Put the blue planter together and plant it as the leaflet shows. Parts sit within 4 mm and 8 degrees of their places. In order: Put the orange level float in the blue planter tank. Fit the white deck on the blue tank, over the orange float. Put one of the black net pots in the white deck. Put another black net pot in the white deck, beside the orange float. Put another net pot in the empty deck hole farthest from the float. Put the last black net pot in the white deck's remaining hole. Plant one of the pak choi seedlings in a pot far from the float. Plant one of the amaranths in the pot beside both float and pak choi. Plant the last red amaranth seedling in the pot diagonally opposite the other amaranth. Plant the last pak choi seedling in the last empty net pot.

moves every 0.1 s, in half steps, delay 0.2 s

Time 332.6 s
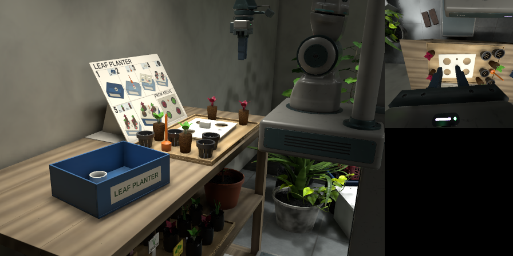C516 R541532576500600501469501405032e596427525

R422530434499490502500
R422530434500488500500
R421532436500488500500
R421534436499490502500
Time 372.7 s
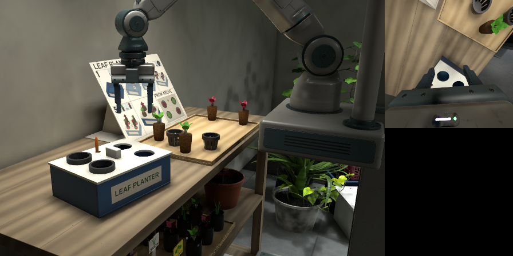C516 R462560496500600500600500508072e527454528

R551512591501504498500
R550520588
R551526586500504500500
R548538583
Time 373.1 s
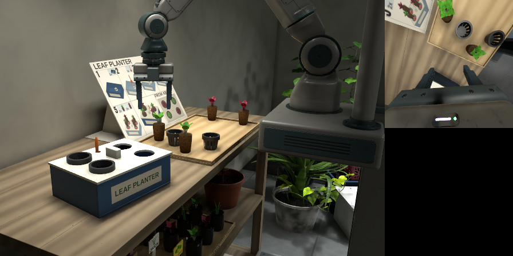C516 R474562516500600500600500505072e536447537

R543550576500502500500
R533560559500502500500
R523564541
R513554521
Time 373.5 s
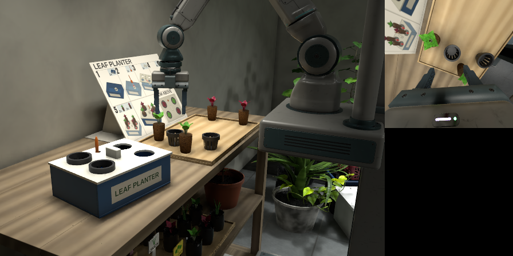C516 R484572533499600500600501503072e540445545

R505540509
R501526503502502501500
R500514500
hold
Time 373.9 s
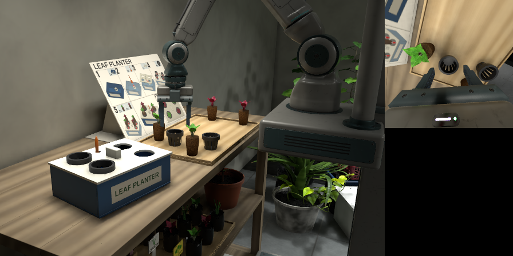C516 R486583538500600500600500502072e535450548

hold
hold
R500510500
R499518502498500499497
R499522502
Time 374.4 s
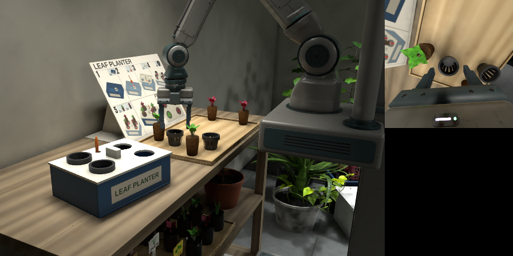C516 R486584538499600501600501502072e533451548

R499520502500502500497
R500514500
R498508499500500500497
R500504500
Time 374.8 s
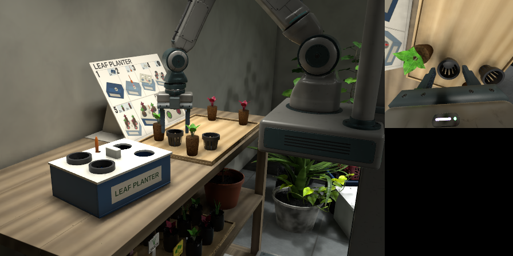C516 R486588538500600500600500501066e531454548

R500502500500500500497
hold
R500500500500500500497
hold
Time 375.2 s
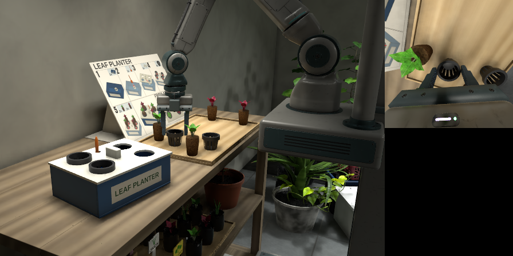C516 R486590538500600500600500501060e530455548

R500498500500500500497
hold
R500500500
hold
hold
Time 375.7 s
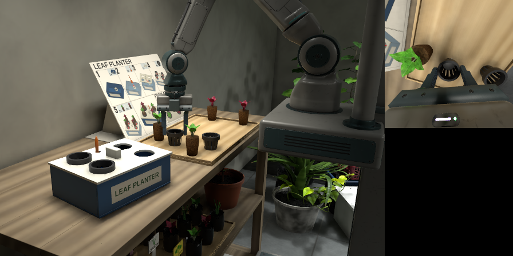C516 R486589538500600500600500501056e530455548

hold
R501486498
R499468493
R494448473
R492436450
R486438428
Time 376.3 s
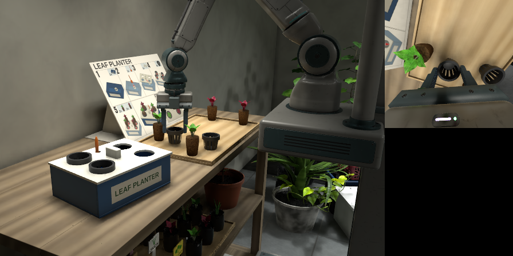C516 R486586537500600500600500501056e532453548

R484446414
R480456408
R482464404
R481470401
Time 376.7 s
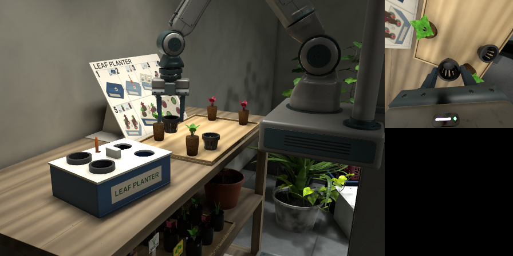C516 R483573523500600500600500501056e537447540

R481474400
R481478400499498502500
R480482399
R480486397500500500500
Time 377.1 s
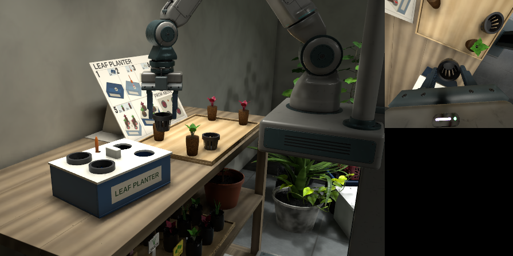C516 R479566501500600500600500501056e535446530

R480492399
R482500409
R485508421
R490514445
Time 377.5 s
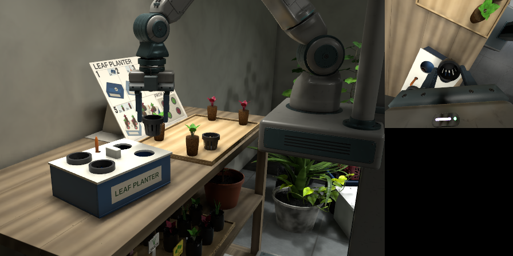C516 R474563479500600500600500501056e531450520

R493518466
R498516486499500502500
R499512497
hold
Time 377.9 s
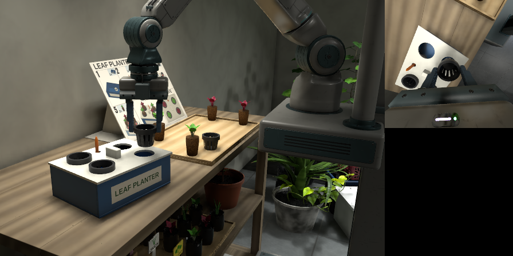C516 R471566465500600500600500501056e526455512

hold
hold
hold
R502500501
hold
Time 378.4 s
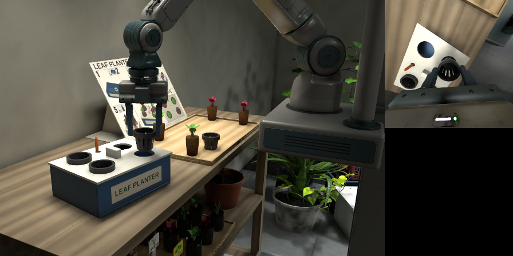C516 R471567465499600500600501501056e525456512

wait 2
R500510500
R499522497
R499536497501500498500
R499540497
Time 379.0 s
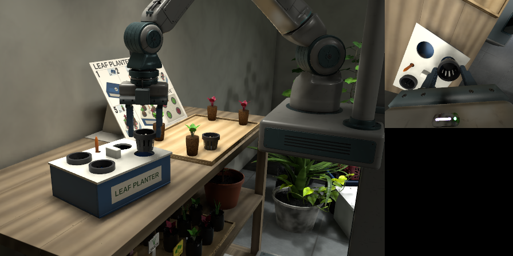C516 R471569465499600500600501501056e525456512

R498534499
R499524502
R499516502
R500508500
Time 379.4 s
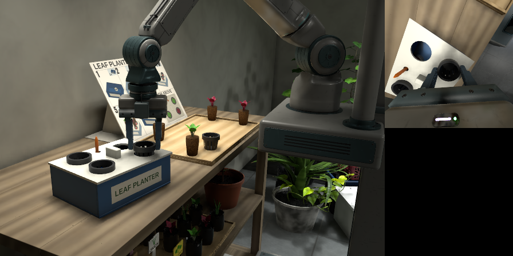C516 R471577465500600500600500501056e521461510

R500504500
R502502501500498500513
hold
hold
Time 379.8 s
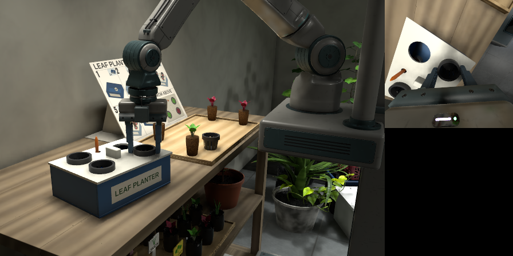C516 R471578465500600500600500501056e520462509

R500498500
hold
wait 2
R501486503
R506470507
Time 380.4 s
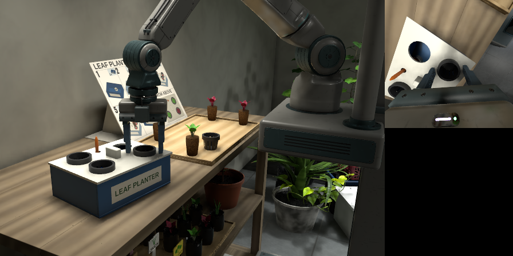C516 R471578465500600500600500502069e520462509

R517452525
R532444547500502500503
R545450566
R554466579
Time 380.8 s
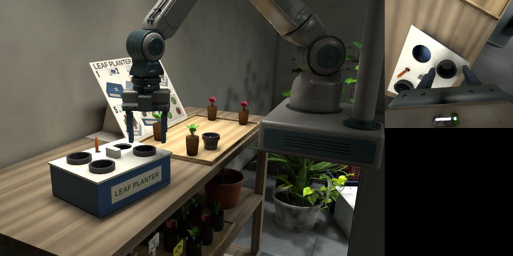C516 R474571468500600500600500502070e524457512

R556478584
R557486587
R559494588
R559500588
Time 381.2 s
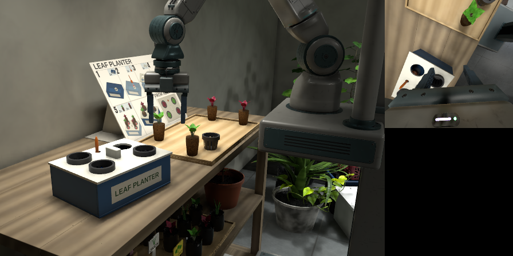C516 R485564486499600500600501501072e536445522

R559504588
R559508588
R558514585
R556520584
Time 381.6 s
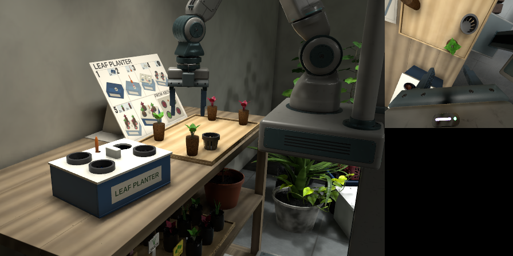C516 R498564505499600500600501501072e548438530

R555530582498500499500
R551540577
R538552557
R523560532
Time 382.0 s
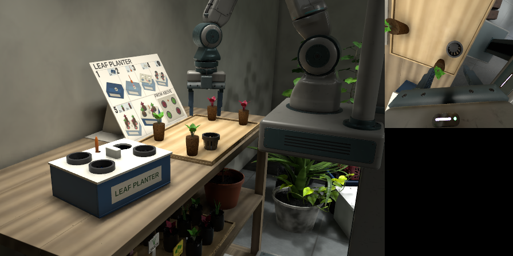C516 R511570523499600499600501501072e555435536

R510554513
R502540505
R500524500
R498512499
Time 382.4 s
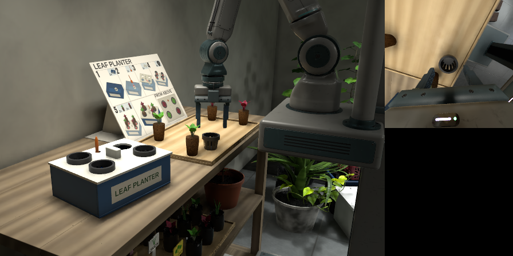C516 R515581530500600499600500501072e547440540

hold
R500500500
hold
hold
R499508502
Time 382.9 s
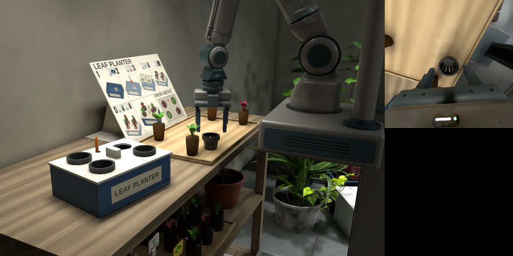C516 R515584529499600499600501501072e543442539

R499518502502500501497
R500522500
R500520500500500500497
R499514502
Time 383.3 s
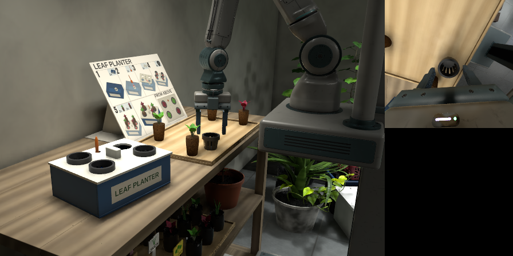C516 R515587530499600500600501501069e540444537

R499510502500500500497
hold
R500500500500500500497
R500500500
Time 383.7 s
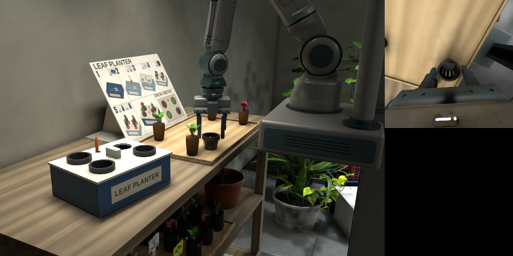C516 R515589530499600500600501502063e537445536

R500500500500500500497
hold
R500500500500500500497
hold
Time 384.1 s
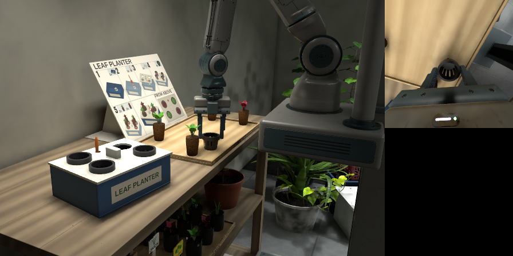C516 R515589530499600500600501502056e537446536

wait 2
R500486500
R500468500
R502440501
R501418498
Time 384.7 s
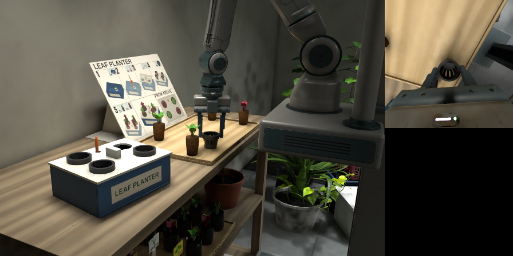C516 R515587530499600500600501502055e538445537

R491406491
R478406481
R459420464
R442438448
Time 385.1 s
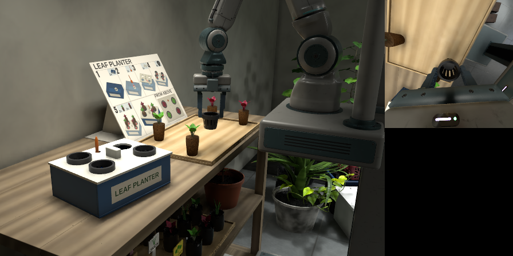C516 R514569529499600500600501501055e555436540

R429458438
R425474433
R422486430
R422492430500500500500
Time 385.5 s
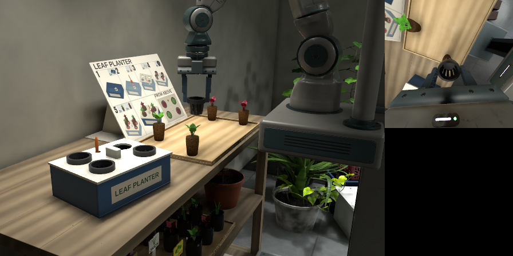C516 R501557517499600500600501502055e560433536

R422500430
R421506432
R421510432
R424512431
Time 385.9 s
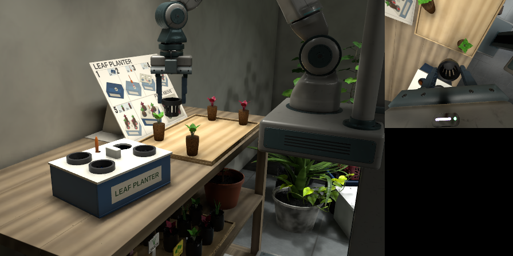C516 R483556502500600500600500502055e546440533

R425518432
R426524434
R435528440
R446528450
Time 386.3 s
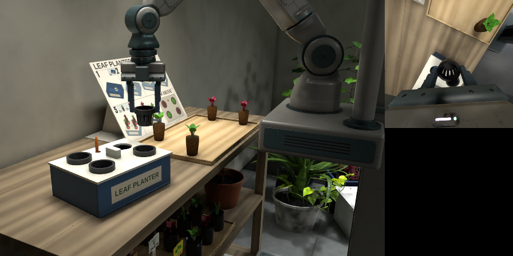C516 R466559487500600500600500501055e530450527

R463526466
R478524481
R490516493
R497510497
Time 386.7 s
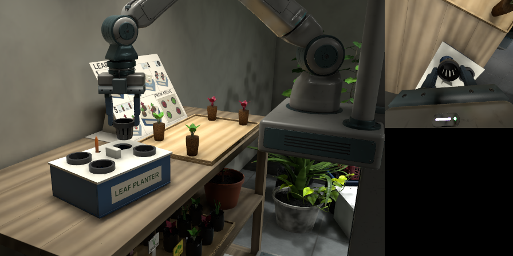C516 R456565477500600500600500501055e520461521

hold
hold
hold
hold
hold
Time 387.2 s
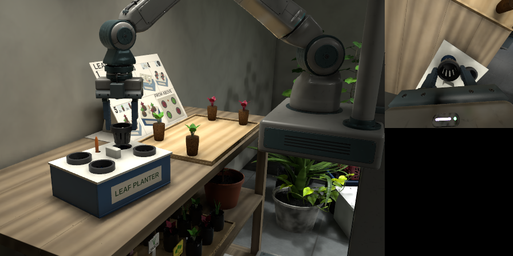C516 R455567476500600500600500501055e518463520

R501512503
R501524503
R499536502
R500542500
R500536500
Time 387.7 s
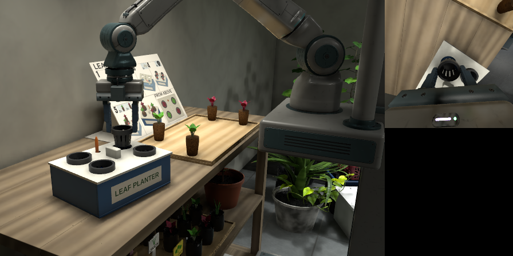C516 R455569477500600500600500501055e517464519

R500524500
R499514502
R499508502
hold
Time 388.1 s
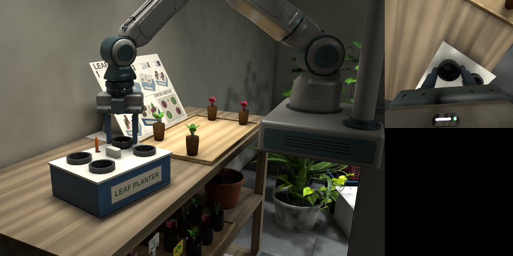C516 R455577477500600500600500501055e514468519

R500500500500500500514
hold
hold
hold
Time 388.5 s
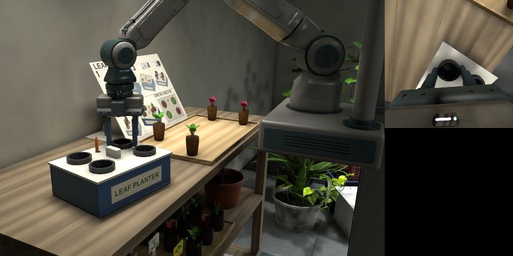C516 R455578477500600500600500501064e514469519

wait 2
R502486501
R506470505500504500500
R520450518500512500500
R538440532500522500490
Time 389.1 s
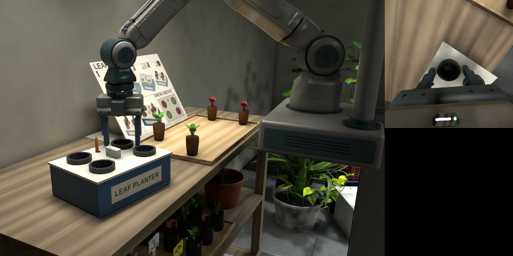C516 R455577477500600500600500501069e514468519

R558446548500528500500
R571462558500534500500
R573476561500536500500
R573486563501536498500
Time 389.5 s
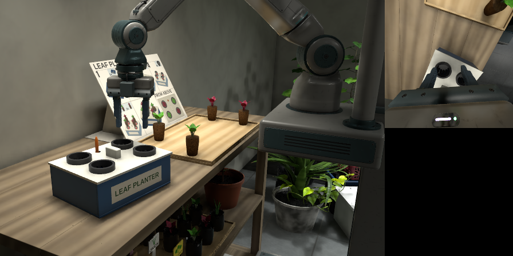C516 R463566483499600500599501487059e524456523

R574496564501536498500
R573502561500536500500
R573506561500536500500
R573512561499536497500
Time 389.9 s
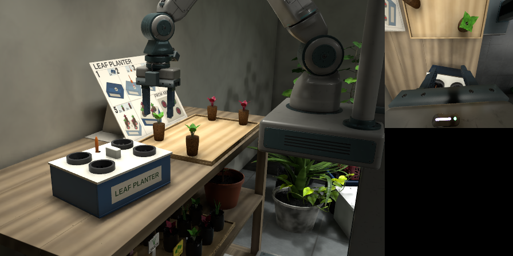C516 R479563497499600500592501460059e537444527

R567520556499532497500
R556524547500526500500
R539526531500518500500
R522524519501510498500
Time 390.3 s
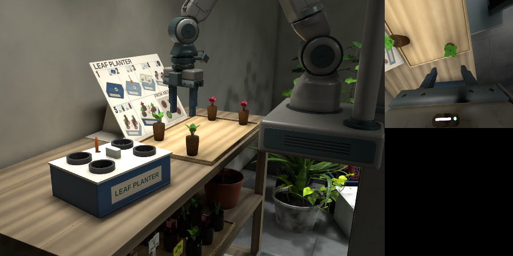C516 R495565510500600499578500437059e547438530

R509520509501504498500
R501512503
R500504500
hold
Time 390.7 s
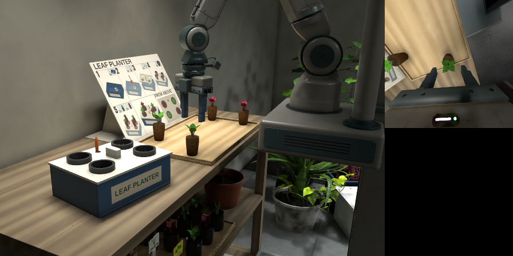C516 R501571515500600499572500430059e547438530

hold
R500514500
R500530500
R498548499499500502500
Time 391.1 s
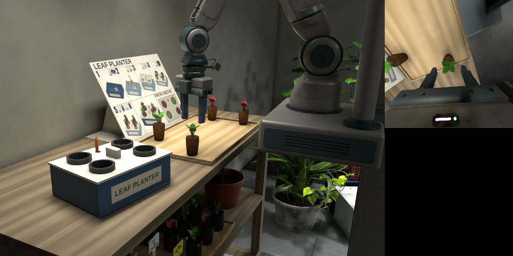C516 R501571515500600499572500430059e547439530

R497558501499500502497
R499552502
R499538502500502500497
R500522500
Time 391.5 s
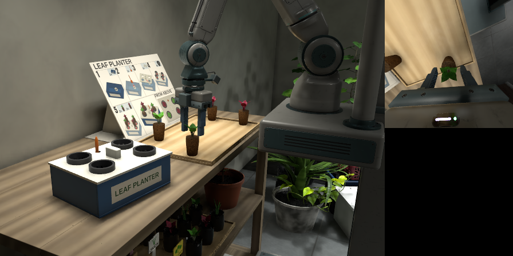C516 R500582515499600499572500431056e539444529

R500512500500500500497
hold
R500500500500500500497
hold
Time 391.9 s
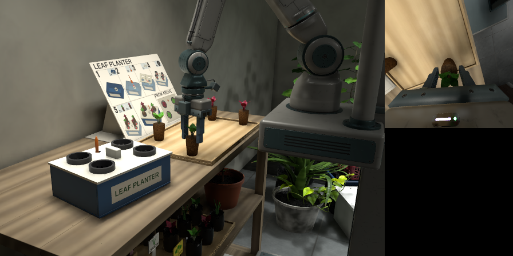C516 R500587515499600499572500430050e534447528

R500500500500500500497
hold
R502500501500500500497
hold
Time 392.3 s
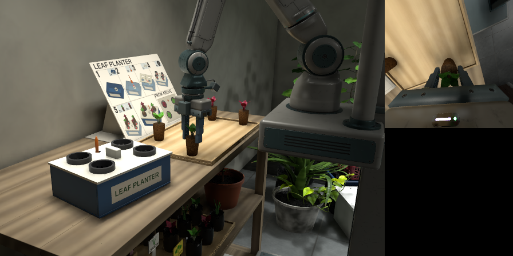C516 R500587515499600499572500430044e534447528

R500500500500500500497
hold
hold
hold
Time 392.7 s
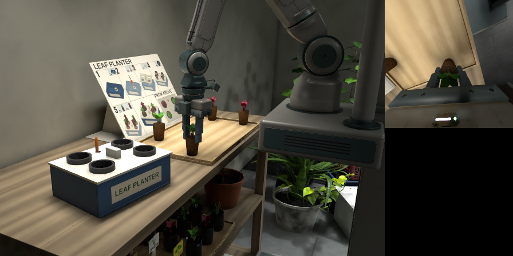C516 R500587515499600499572500430039e534447528

hold
R500486500
R499470497
R494446489
R484430473
R469432451
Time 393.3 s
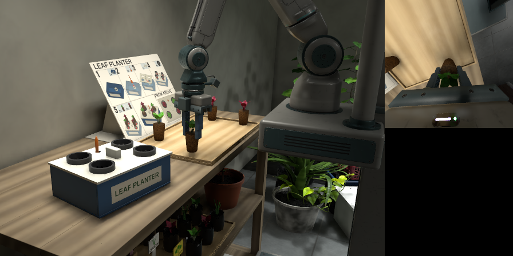C516 R500582514500600499571500430039e536446529

R458444433
R449456423
R448464420
R449470418502500501500
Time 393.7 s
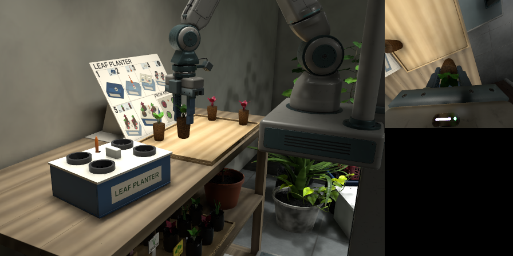C516 R492568503499600499572500430039e543441526

R447472417
R446476415
R446480415
R446482415
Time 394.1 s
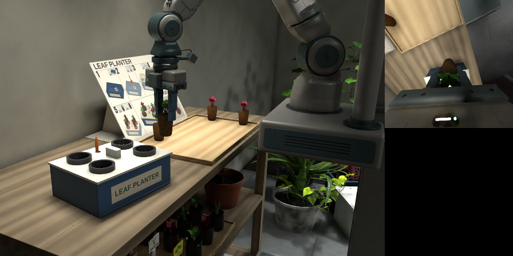C516 R481562484499600500572500430039e539444519

R444484414
R444488414
R446492415
R446494415
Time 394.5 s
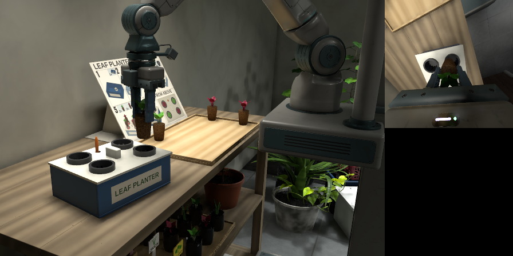C516 R469558466500600500571500430039e531451510

R446498415
R451504423
R459510436
R472514455
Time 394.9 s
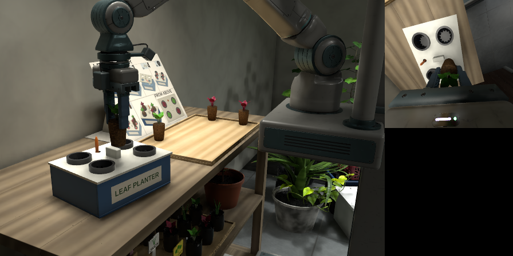C516 R457557447500600500572500430039e522463499

R484516473
R492514488
R497508497
R500504500
